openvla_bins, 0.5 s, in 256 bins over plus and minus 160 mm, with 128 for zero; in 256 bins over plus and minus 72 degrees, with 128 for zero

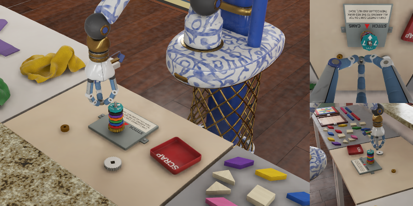R -168 -10 1495, -2 83 56, 32 54 -78, 17, tips 0 -16 146, 14 8 146, -14 8 146. Base. Camera 980, 2 -83 -56

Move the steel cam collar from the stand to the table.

57 182 137 128 128 128 3 128 128 128 128 128 128 128 128 128 128 128 128
